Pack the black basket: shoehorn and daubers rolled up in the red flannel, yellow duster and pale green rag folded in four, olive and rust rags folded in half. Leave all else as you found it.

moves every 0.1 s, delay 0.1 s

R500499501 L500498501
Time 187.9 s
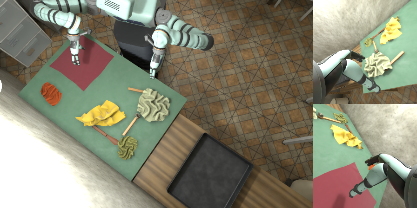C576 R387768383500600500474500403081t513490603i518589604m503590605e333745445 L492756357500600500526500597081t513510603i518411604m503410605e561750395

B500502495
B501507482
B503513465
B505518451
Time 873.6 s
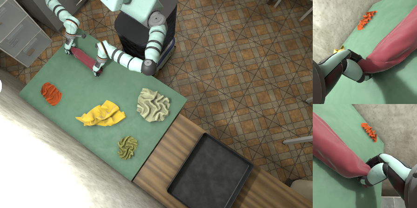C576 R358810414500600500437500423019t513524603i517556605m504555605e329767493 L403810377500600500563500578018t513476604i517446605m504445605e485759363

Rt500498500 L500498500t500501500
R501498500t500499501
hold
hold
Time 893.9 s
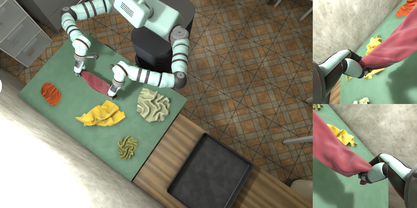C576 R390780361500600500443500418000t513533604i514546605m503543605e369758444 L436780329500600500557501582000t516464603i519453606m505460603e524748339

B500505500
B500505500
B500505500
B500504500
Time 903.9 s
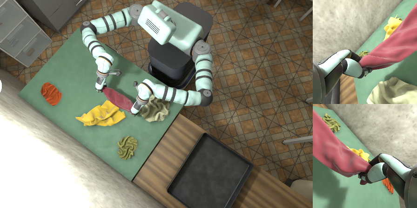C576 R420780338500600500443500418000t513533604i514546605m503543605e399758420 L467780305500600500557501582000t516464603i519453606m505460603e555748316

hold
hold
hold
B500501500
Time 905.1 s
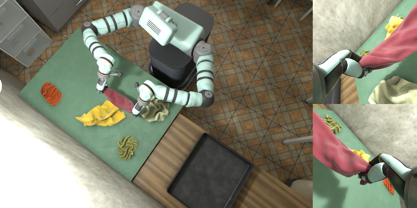C576 R422780336500600500443500418000t513533604i514546605m503543605e401758419 L469780304500600499557501582000t516464603i519453606m505460603e557748315

B500504500
B500504500
B500505500
B500505500
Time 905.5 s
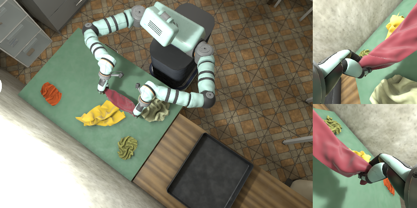C576 R424780335500600500443500418000t513533604i514546605m503543605e403758418 L471780303500600500557501582000t516464603i519453606m505460603e559748314

B501505500
B501505501
B500505500
B500505500
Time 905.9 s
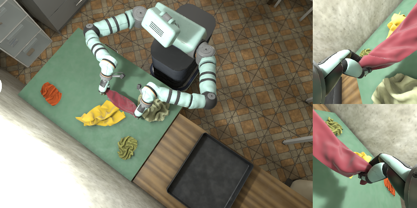C576 R426780333500600500443500418000t513533604i514546605m503543605e405758416 L472781301500600500557501582000t516464603i519453606m505460603e560748312

B500506500
B500506500
B500505500
B500505500
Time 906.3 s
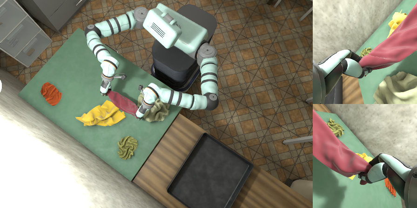C576 R428780332500600500443500418000t513533604i514546605m503543605e407758415 L475780300500600500557501582000t516464603i519453606m505460603e562748311

B500505500
B501505500
B501505500
B500505500
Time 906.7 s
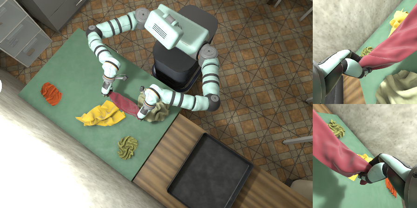C576 R429780331500600500443500418000t513533604i514546605m503543605e408758413 L476780298500600499557501582000t516464603i519453606m505460603e564748309

B500505500
B500504500
B500504500
B500504500
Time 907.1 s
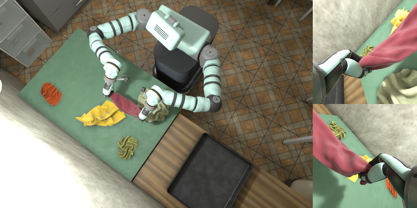C576 R431780329500600500443500418000t513533604i514546605m503543605e410758412 L478780297500600500557501582000t516464603i519453606m505460603e566748308

B500503500
B500503501
hold
B500502500
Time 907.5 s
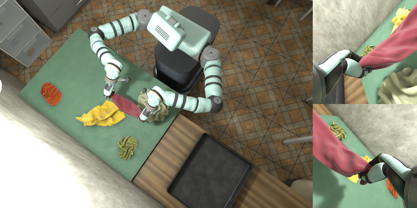C576 R432780328500600500443500418000t513533604i514546605m503543605e411758411 L479780296500600500557501582000t516464603i519453606m505460603e567748308

B500502500
B500502500
hold
hold
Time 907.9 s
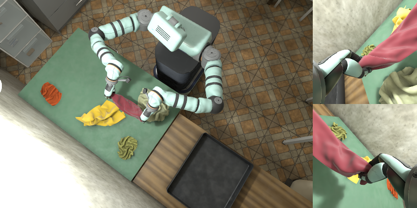C576 R433780328500600500443500418000t513533604i514546605m503543605e412758411 L480780296500600500557501582000t516464603i519453606m505460603e568748307

hold
hold
B501501500
hold
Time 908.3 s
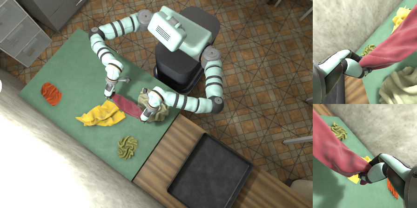C576 R433780328500600500443500418000t513533604i514546605m503543605e412758411 L480780296500600499557501582000t516464603i519453606m505460603e568748307

B500501500
B500502500
B500502500
B500502500
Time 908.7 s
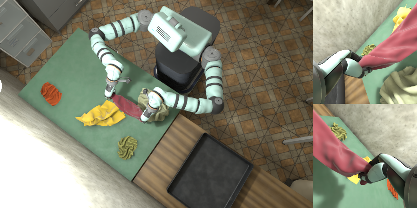C576 R433780327500600500443500418000t513533604i514546605m503543605e412758410 L480780295500600499557501582000t516464603i519453606m505460603e568748306

B500503500
B500504500
B500504500
B500504500
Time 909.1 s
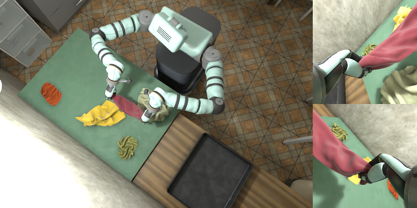C576 R435780326500600500443500418000t513533604i514546605m503543605e414758409 L481780294500600500557501582000t516464603i519453606m505460603e569748306

B500504500
B500504500
B500504500
B501504500
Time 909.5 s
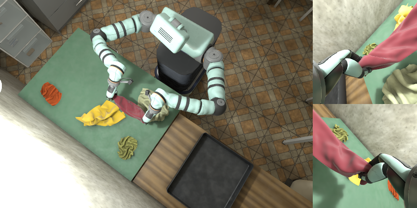C576 R436780325500600500443500418000t513533604i514546605m503543605e415758408 L483780293500600500557501582000t516464603i519453606m505460603e571748305

B501505500
B500505500
B500505500
B500505500
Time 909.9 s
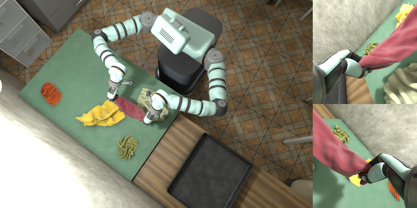C576 R438780324500600500443500418000t513533604i514546605m503543605e417758407 L485781292500600500557501582000t516464603i519453606m505460603e572748303

B500506500
B500506500
B500505500
B501505500
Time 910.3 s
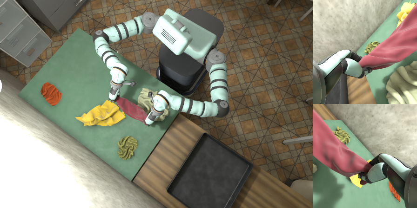C576 R440780323500600500443500418000t513533604i514546605m503543605e419758405 L487780290500600500557501582000t516464603i519453606m505460603e574748302

B501505500
B500505500
B500505500
B500505500
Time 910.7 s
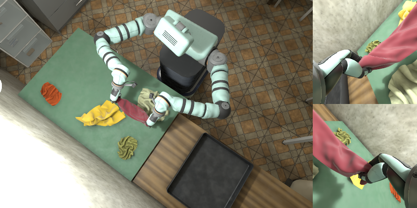C576 R441780321500600500443500418000t513533604i514546605m503543605e420758404 L488781289500600500557501582000t516464603i519453606m505460603e576748300

B500505500
B500505500
B500504500
B500504500
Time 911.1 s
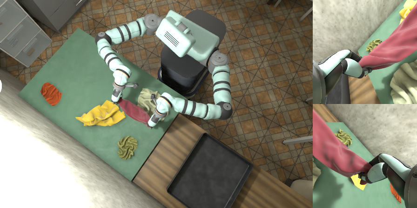C576 R443780320500600500443500418000t513533604i514546605m503543605e422758403 L490780288500600500557501582000t516464603i519453606m505460603e578748299

B501504500
B501504500
B500503500
B500503500
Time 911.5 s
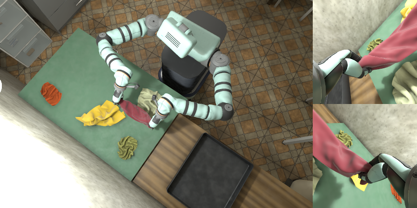C576 R444780319500600500443500418000t513533604i514546605m503543605e423758402 L491780287500600500557501582000t516464603i519453606m505460603e579748298

hold
B500502500
hold
B500502500
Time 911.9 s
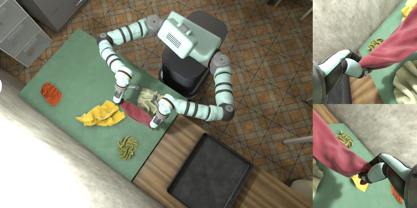C576 R445780318500600500443500418000t513533604i514546605m503543605e424758401 L492780286500600499557501582000t516464603i519453606m505460603e580748298

hold
hold
hold
hold
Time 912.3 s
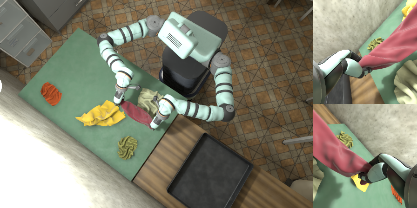C576 R446780318500600500443500418000t513533604i514546605m503543605e424758401 L493780286500600500557501582000t516464603i519453606m505460603e580748297

hold
B500501500
B500502500
B500502500
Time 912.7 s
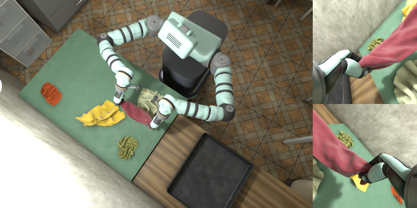C576 R446780318500600500443500418000t513533604i514546605m503543605e425758401 L493780286500600499557501582000t516464603i519453606m505460603e580748297

B500502500
B500503500
B500503500
B500503500
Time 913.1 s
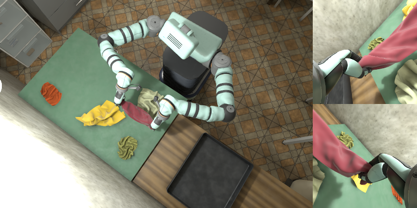C576 R447780317500600500443500418000t513533604i514546605m503543605e426758400 L494780285500600499557501582000t516464603i519453606m505460603e581748296

B500504500
B500504500
B501504500
B501504500
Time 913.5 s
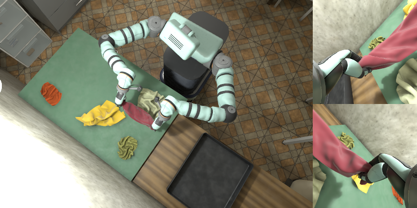C576 R448780316500600500443500418000t513533604i514546605m503543605e427758399 L495780284500600500557501582000t516464603i519453606m505460603e583748295

B500504500
B500505500
B500505500
B500505500
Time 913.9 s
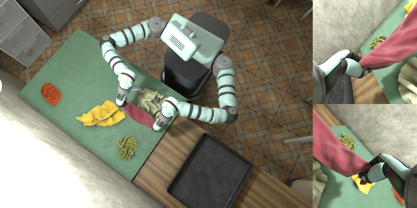C576 R449780315500600500443500418000t513533604i514546605m503543605e429758398 L496780283500600499557501582000t516464603i519453606m505460603e584748294

B500505501
B500505500
B500506500
B501506500
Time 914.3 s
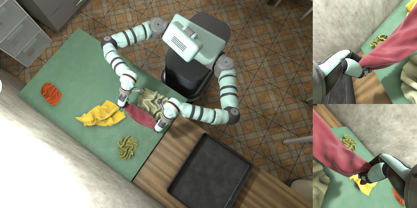C576 R451780314500600500443500418000t513533604i514546605m503543605e431758396 L498780282500600500557501582000t516464603i519453606m505460603e586748293

B501505500
B500505500
B500505500
B500505500
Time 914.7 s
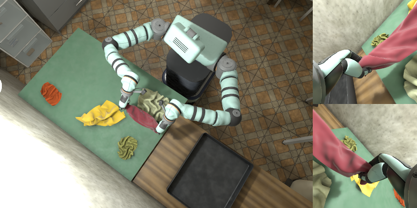C576 R453780312500600500443500418000t513533604i514546605m503543605e432758395 L500781280500600500557501582000t516464603i519453606m505460603e588748291

B500505500
B500505500
B500505500
B501505500
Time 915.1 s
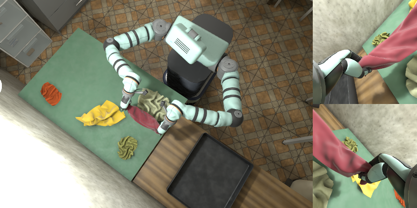C576 R455780311500600500443500417000t513533604i514546605m503543605e434758394 L502780279500600500557501582000t516464603i519453606m505460603e590748290

B501504500
B500504500
B500504500
B500503500
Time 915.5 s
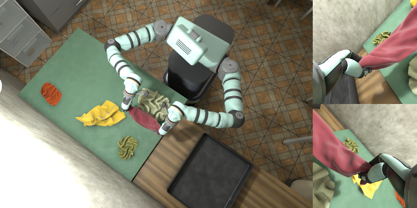C576 R457780310500600500443500418000t513533604i514546605m503543605e435758392 L503781277500600500557501582000t516464603i519453606m505460603e591748289

B500503501
B500503501
B500503500
hold
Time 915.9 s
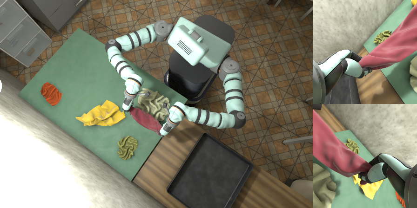C576 R458780309500600500444500417000t513533604i514546605m503543605e437758391 L505780277500600500556501583000t516464603i519453606m505460603e593748288

B500501500
B500501500
hold
hold
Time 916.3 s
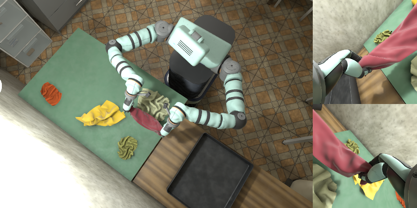C576 R458780308500600500444500417000t513533604i514546605m503543605e437758391 L505780276500600499557501582000t516464603i519453606m505460603e593748288

B500501500
hold
hold
B500502500
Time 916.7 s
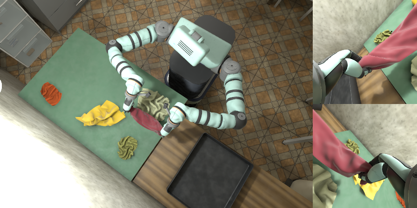C576 R459780308500600500444500417000t513533604i514546605m503543605e437758391 L506780276500600500557501582000t516464603i519453606m505460603e593748288

hold
B500503500
B501504500
B501504500
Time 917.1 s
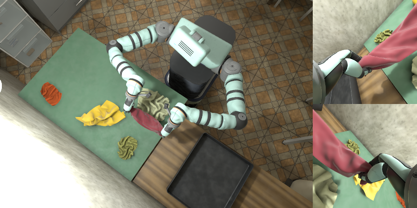C576 R459780308500600500444500417000t513533604i514546605m503543605e438758390 L506780276500600499557501582000t516464603i519453606m505460603e594748287

B500504500
B500505500
B500506500
B500506500
